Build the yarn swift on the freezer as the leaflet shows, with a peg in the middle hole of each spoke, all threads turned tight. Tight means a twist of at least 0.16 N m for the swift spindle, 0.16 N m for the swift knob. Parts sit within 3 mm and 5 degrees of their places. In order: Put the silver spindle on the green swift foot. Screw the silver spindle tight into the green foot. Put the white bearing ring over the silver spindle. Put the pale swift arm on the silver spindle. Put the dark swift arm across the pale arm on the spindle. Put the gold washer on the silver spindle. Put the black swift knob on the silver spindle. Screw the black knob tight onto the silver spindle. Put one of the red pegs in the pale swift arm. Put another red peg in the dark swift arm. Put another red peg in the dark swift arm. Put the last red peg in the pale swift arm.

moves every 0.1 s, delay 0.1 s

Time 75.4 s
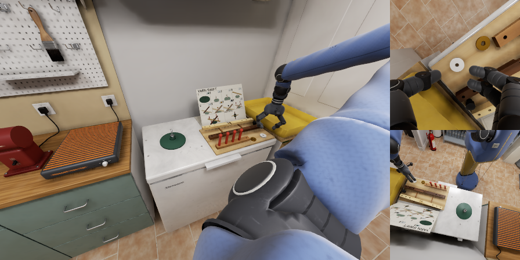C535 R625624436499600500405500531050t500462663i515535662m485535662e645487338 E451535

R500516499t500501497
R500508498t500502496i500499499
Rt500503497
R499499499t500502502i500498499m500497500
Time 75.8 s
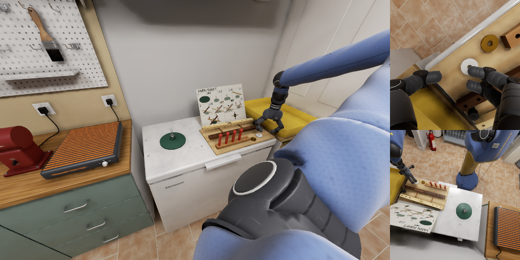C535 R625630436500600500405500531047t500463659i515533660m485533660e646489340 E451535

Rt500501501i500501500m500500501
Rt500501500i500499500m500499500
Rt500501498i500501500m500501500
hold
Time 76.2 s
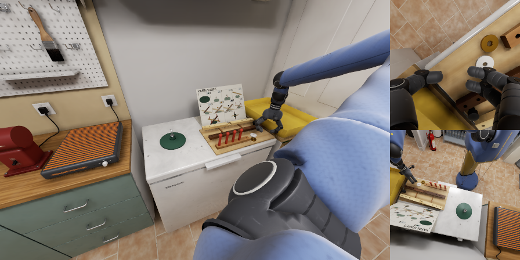C535 R625630436500600500405500531045t500466659i515533660m485533660e646489340 E451535

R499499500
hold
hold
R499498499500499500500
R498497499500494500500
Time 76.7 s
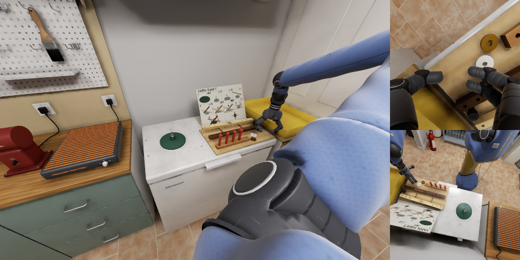C535 R625630436500600500405500531045t500466658i515533660m485533660e646489340 E451535

R497496499500487500500
R496495499500479500500
R494495499500472500500
R493494500500468500500
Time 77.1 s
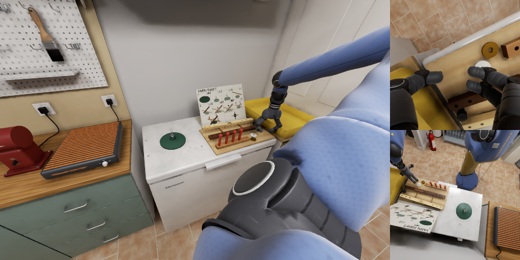C535 R623629436500600500400500501045t500466658i515533660m485533660e643485341 E451535

R493494500500466500500
R494494500500466500500
R494495500500466500500
R493495500500466500500
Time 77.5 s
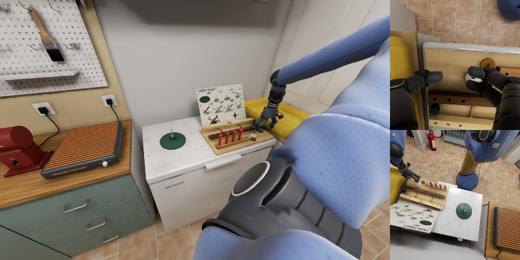C535 R621627437500600500413500451045t500466658i515533660m485533660e637479343 E451535

R492496499500466500500
R493497499501466500500
R494497500501466500500
R494497500500468500500
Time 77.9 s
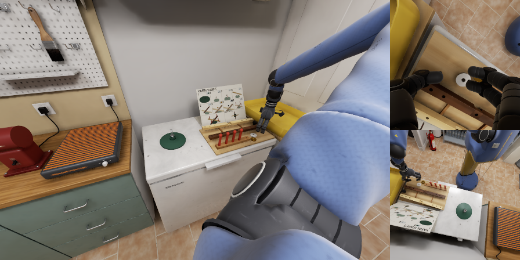C535 R618626437500600500449501414045t500466658i515533660m485533660e631474345 E451535

R494498499500471500500
R495498499500474501500
R496498499500477501500
R495498500500475500500
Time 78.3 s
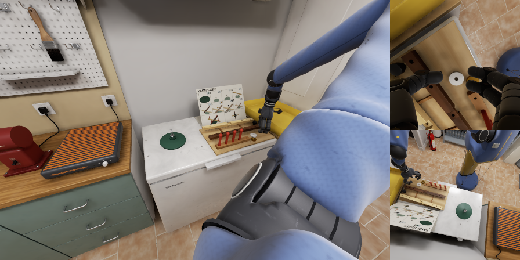C535 R615626437500600500487500401045t500466658i515533660m485533660e627470347 E451535

R494498499500471500500
R494499499500468500500
R494500499501467500500
R494500499500466500500
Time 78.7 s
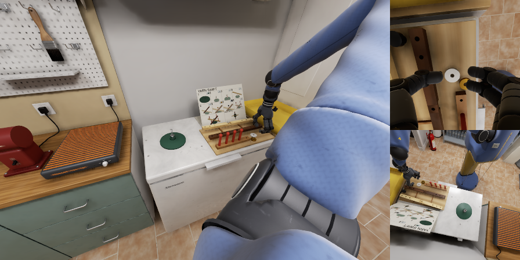C535 R613626437500600500534500406045t500466658i515533660m485533660e620466350 E451535

R494499500500466500500
R493500500500467501500
R493501499500467501500
R495502499500472500500
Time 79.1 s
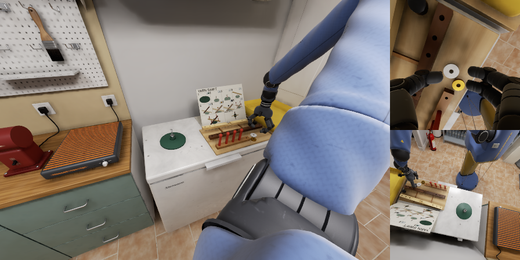C535 R610627438500600500572500430045t500466658i515533660m485533660e615463353 E451535

R496502499501476500500
R495502499501476501500
R495502499500475500500
R495502499500475500500
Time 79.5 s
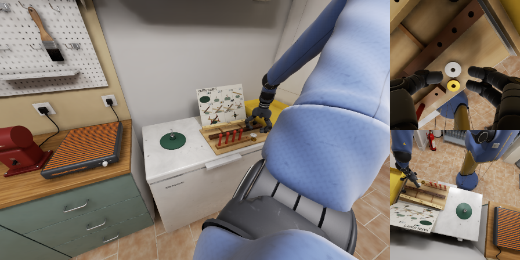C535 R608629438500600500595500468045t500466658i515533660m485533660e607461357 E451535

R496502499500477500500
R497501499500483500500
R498500499500489500500
R499499499500495501500
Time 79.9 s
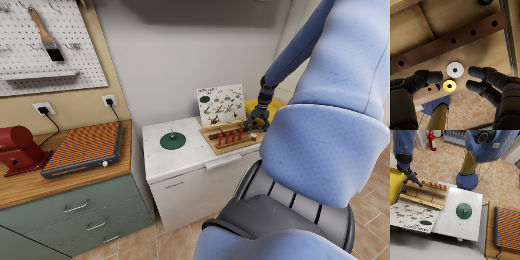C535 R607630438500600500600500495045t500466658i515533660m485533660e603460359 E451535

hold
hold
hold
R500505498
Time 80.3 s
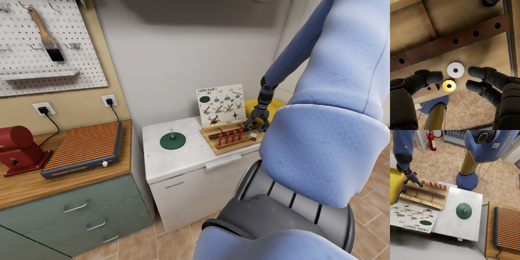C535 R607630438499600500600501496045t500466658i515533660m485533660e603460359 E451535

R500512497
R500517497
R501516498
R500514499
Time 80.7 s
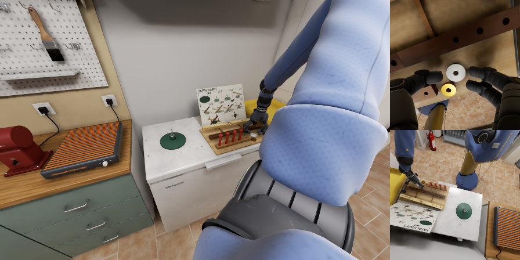C535 R607636437499600499600501495045t500466658i515533660m485533660e604463361 E451535

R500510499
R500504498
hold
hold
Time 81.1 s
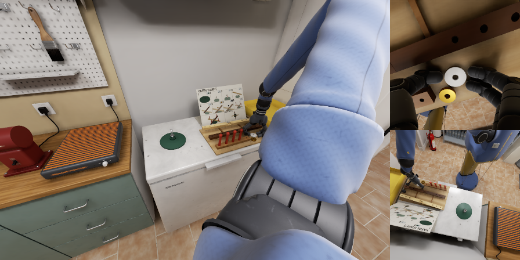C535 R607640438499600500600501495044t500466658i515533659m485533659e605466364 E451535

R500500499t500505500i500497501m500497501
Rt500506500i500496501m500496501
Ri500496501m500496501
Rt500504500i500495500m500495500
Rt500498500i500495500m500500501
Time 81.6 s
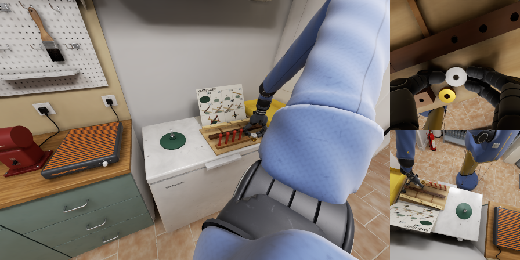C535 R607640438499600500600501495036t500471658i515529660m485530660e605466364 E451535

Ri500495500
Rt500498500i500501500m500499500
Rt500505498i500498499m500496499
Rt500511496i500495498m500492498
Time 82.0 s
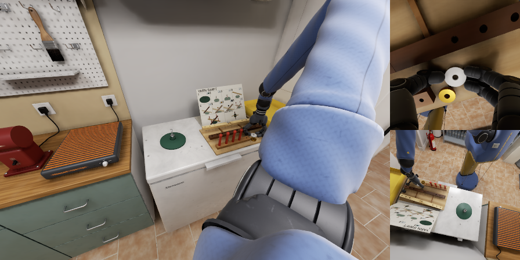C535 R607640438499600499600501495036t500469658i515526660m485529660e605466364 E451535

Rt500513495i500490496m500490496
hold
Rt500512495i500489496m500489496
hold
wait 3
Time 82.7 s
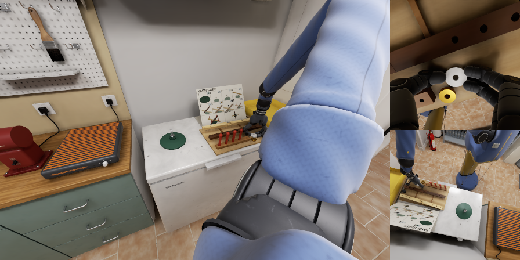C535 R607640438499600500600501495032t500472658i515526659m485527659e605466364 E451535

hold
R499497498
R499494498
R500492499t500511495i500490496m500491497
R500490499t500509496i500493497m500493498
R500488499
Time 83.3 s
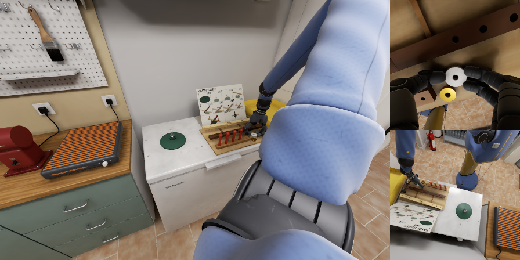C535 R607638437499600500600501495032t500472658i515526659m485527659e605464362 E451535

R500487499
R500488498
R500490498
R500494499
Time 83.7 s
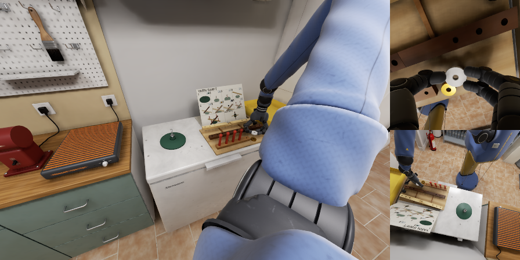C535 R607634437499600500600501495032t500472658i515526659m485527659e604462361 E451535

hold
R500498499
hold
hold
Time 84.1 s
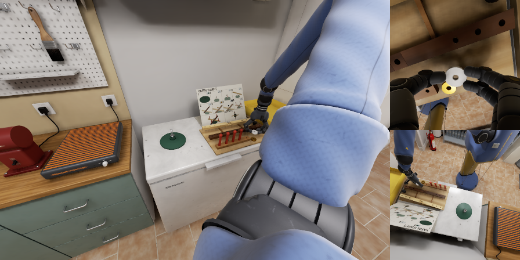C535 R607633437499600500600501495032t500472658i515526659m485527659e604461360 E451535

hold
R501498498
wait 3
R498490499501500500500
R494481498502500499500
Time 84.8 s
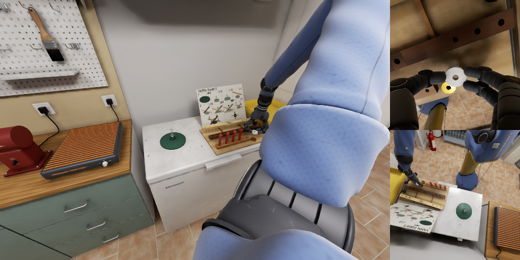C535 R607633437499600500600501495032t500472658i515526659m485527659e604460359 E451535

R481474496505498498500
R466472495508496498500
R456471495510496497500e510488477
R453472494511496497500e532500473
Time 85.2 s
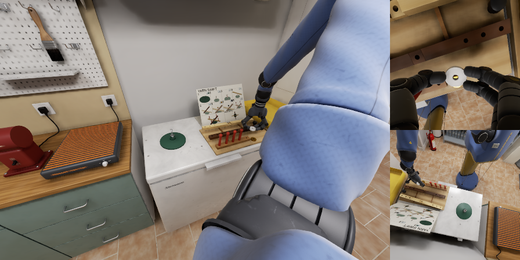C535 R596622436502600509600498499032t500472658i515526659m485527659e602452350 E451535

R453475494511495498500e541512477
R451478494510495498500t500511495i500491497m500491497e541521486
R448481495508495498500t500512494i500490496e536528497
R446483495506495499500t500513494m500490496e517519507
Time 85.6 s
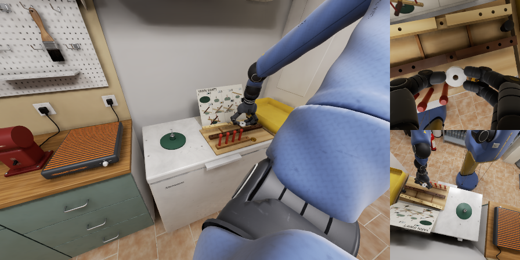C535 R575612435504597525600494506032t500472658i515525660m485527659e619458342 E451535

R445487495505494500500t500514494i500488496m500489496e497507514
R446491495504494500500t500512494i500490496e486502519
R445494495502494501500t500510496i500491497m500491498
R445495495501494501500t500512495i500490496m500490497
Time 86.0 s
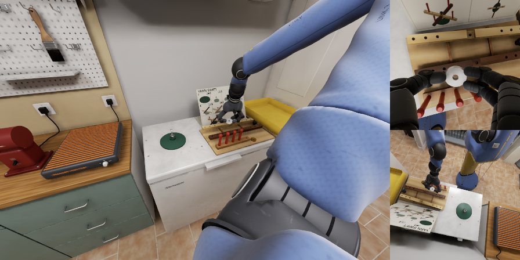C535 R555607433503595532599493512032t500472659i515525660m485527660e616459346 E451535

R446497495501494502500t500511495i500491496m500491497
R446498494500494502500t500510495i500492497m500492497
R447499494499494502500t500511495
R446499495498494502500t500512494i500490496m500491496e473504525
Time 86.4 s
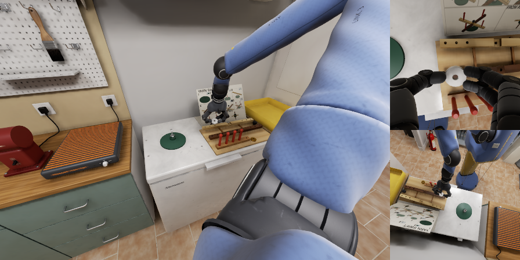C535 R528606431499594533597494522032t500472659i515525660m485527660e603460359 E451535

R445500496497494502500t500513493i500489495m500489496e468503525
R445500496496494501500t500514493
R446500496495494501500
R446500496493494501500e469514530
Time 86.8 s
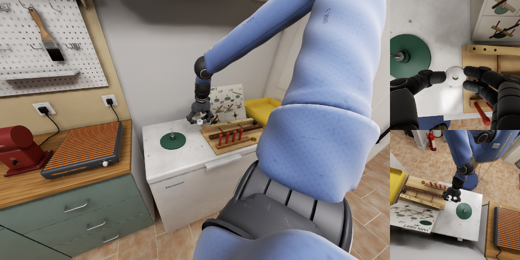C535 R507606430496596529595495530032t500472659i515525660m485527660e591459367 E451535

R446501496491494500500e468519532
R446503497489494499500e456514529
R446503497487495498500
R447503496487495498500
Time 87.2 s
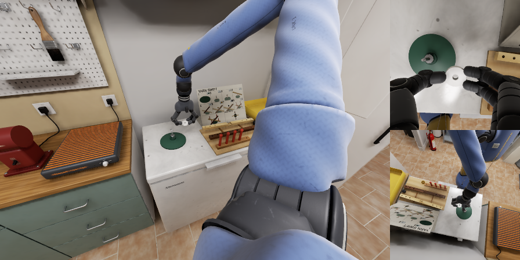C535 R481608428496599513592499539032t500472659i515525660m485527660e566463380 E451535

R457508496489495498500e461522526
R470513498492496499500e481534530
R486515499495498500500e495532524
R496512499498500501500t500513494i500490496m500490496e502522515
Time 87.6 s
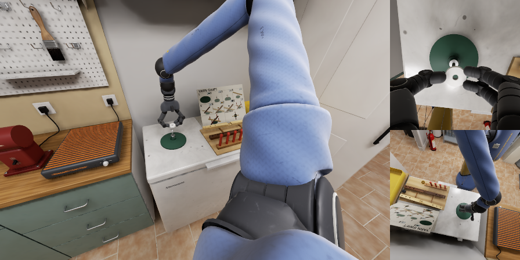C535 R465613426499600498589502545032t500472659i515525660m485527660e555472390 E451535

R500505498t500511494i500491496m500491496e503513508
Rt500510495i500492497m500492497e501506504
hold
hold
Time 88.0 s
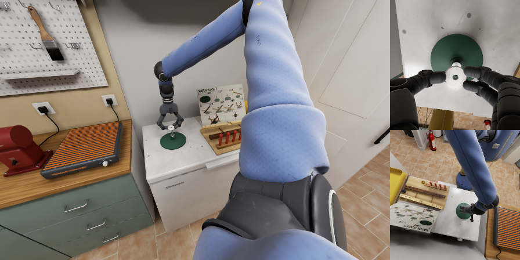C535 R464615426499600497590502544032t500472659i515525660m485527660e555475391 E451535

hold
R500499499
R500499499
R500499499
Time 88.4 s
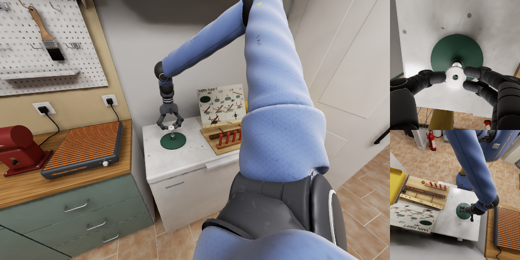C535 R464616426499600497590503544032t500472659i515525660m485527660e556475391 E451535

hold
hold
R502501498502500500500
R504504498503500501500
R503506498
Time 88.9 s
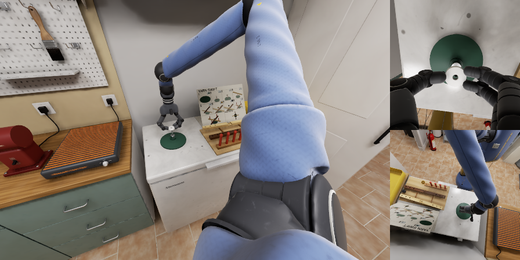C535 R465617426498600499590502544032t500472659i515525660m485527660e557475391 E451535

R501507498501500500500
R500508499
R499508499
R500507498
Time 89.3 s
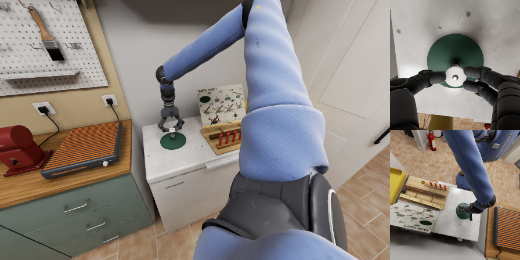C535 R465621426498600500590502544032t500472659i515525660m485527660e556477393 E451535

R501509498t500511495i500491496m500491497
R501509499
R500508499
R500507499t500512494m500491497
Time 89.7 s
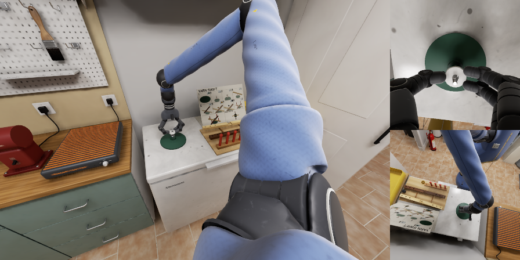C535 R465625426498600500590502544032t500472659i515525660m485527660e554479394 E451535

R500507499t500514493i500490495m500490496
R500507499t500510495i500493497m500492498
R500506499t500512494i500491496m500491497
R500503499t500510495i500493497m500493498
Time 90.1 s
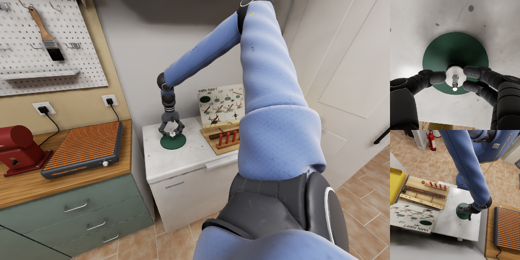C535 R465629426498600500590502544032t500472659i515525660m485527660e553481395 E451535

hold
Rt500512494i500491496m500491497
Rt500511495i500492497m500492498
Rt500510495i500493497m500493498
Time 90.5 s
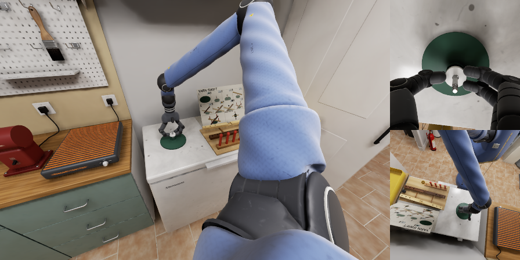C535 R465629426498600500590502544032t500472659i515525660m485527660e553481395 E451535

Rt500503503i500498502m500498502
Rt500483517i500523518m500522518
Rt500457521i500550521m500548520
Rt500442513i500560512m500558512
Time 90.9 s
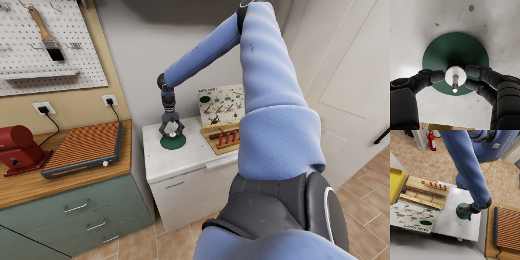C535 R465629426498600500590502544052t500463671i515537673m485539673e553481395 E451535

Rt500456502
Ri500519497
Rt500491497i500507498m500507498
Rm500503499
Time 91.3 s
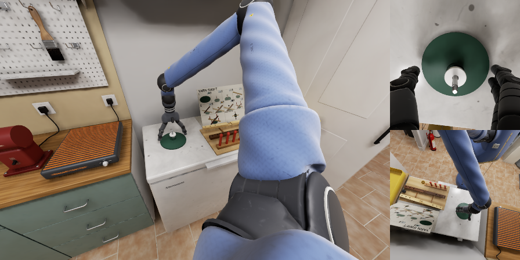C535 R465629426498600500590502544152t500410678i515589679m485589679e553481395 E451535

R500497498t500499499i500501500m500501500
R500491498t500503501i500497501m500497501
R501483499t500503500i500497500m500497500
R502479499501501500500t500504501i500497501m500497501e509496497
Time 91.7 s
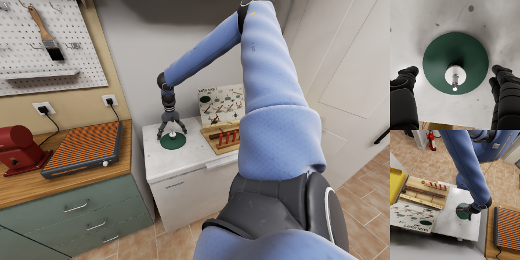C535 R465626426498600500590502544152t500411677i515587679m485588679e555479394 E451535

R504478500502502501500t500510503i500493502m500493502
R509479502503505501500t500502500i500499500m500499500
R514482503504507502500t500503501i500497501m500497501
R517485504506509503500t500497497i500502498m500502498
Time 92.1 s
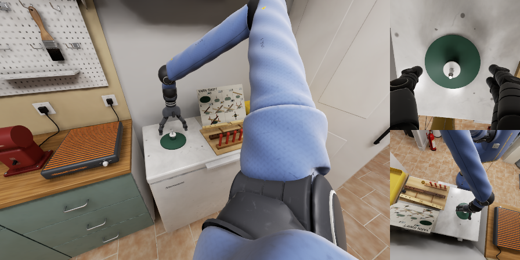C535 R468619427496600504592502539145t500416679i515584680m485584680e560477392 E451535

R520487506507510503500t500500498i500499498m500499498
R521487507507511503500t500501498
R521487506507511503500t500504499i500497499m500497499
R521488506507511503500t500504500i500495500m500495500
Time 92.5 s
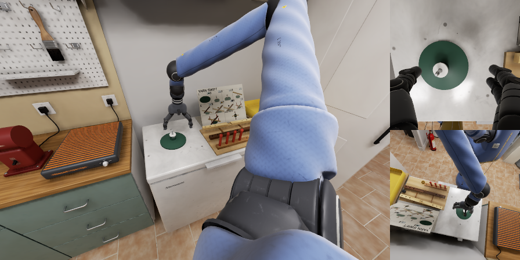C535 R478613431492598516597504523142t500418677i515582678m485582678e577478388 E451535

R522489507507512503500t500504500i500495500m500495500
R522490507506512503500i500495500m500495500
R522491507505511503500t500506500i500495500m500495500
R522492507504511503500t500502500i500495500m500495500
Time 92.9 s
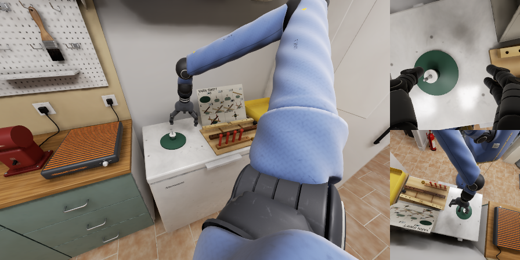C535 R487609435490596525599509506130t500423677i515575678m485576678e590481385 E451535

R522494507504512502500t500505500i500495500m500495500
R523494507503512502500t500502500i500495500m500495500
R522495507503512502500t500506500i500495500m500495500
R523496507502512502500t500502500i500495500m500495500e521514497
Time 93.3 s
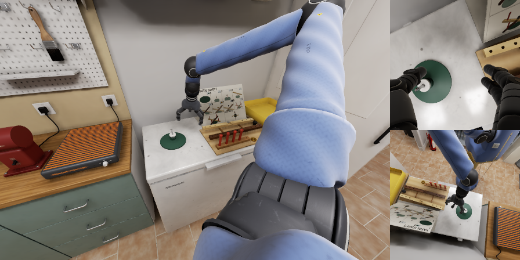C535 R497607439491595531599513489119t500428677i515569678m485570678e600484382 E451535

R523496508502512502500t500506500i500495500m500495500
R522497508501512502500t500502500i500495500m500495500
R522497508501512502500t500506500i500494500m500494500
R522497508501512502500t500502500
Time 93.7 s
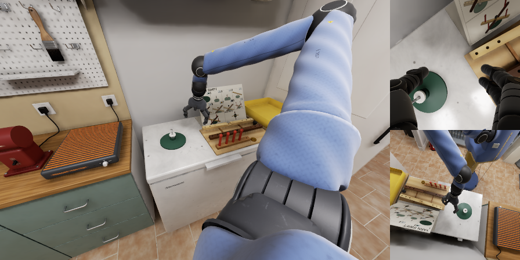C535 R507606444493594534594517472109t500432677i515563678m485563678e609490380 E451535

R523498507500511502500t500507500i500495500m500494500
R523498507500511502500t500502500i500496500
R523499508500512502500t500509500i500491500m500491500
R522499508500512501500t500503500i500496500m500497500
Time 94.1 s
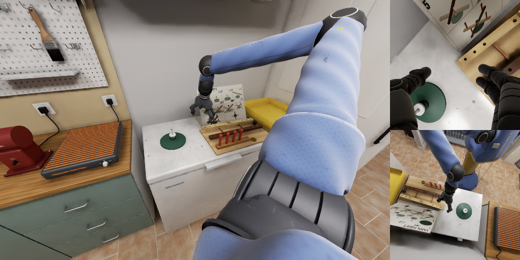C535 R517606448495594535587521456097t500438677i515557678m485557678e616494377 E451535

R522499508500512501500t500503500i500496500m500496500
R522499508500512501500t500502500
R522500507499512500500t500503500i500496500m500496500
R521501507499512500500t500504500
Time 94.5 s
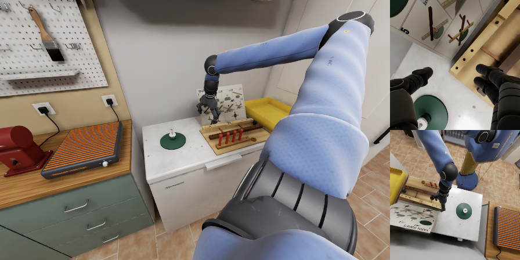C535 R526607452500594534577522441089t500442677i515553678m485553678e619495376 E451535

R521501508499512499500t500504500i500495500m500495500
R521502507499511499500t500504500
R521502507498511498500t500504500i500495500m500495500e493493501
R521502507498512498500t500505500i500496500m500496500e489491503
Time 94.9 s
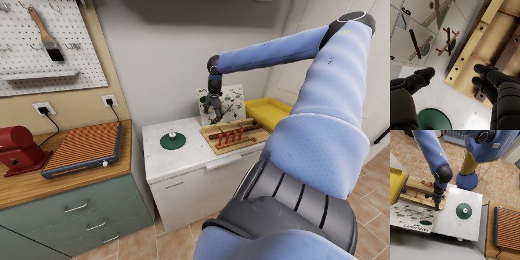C535 R534608455505595532568520429080t500446677i515549678m485549678e619495375 E451535

R520502508498512497500t500505500i500495500m500495500e488494506
R519504508498511496500t500505500i500496500m500496500e482489507
R519505507497511496500t500505500i500495500m500495500e475482507
R518505507496511496500t500505500i500496500m500496500e475487509
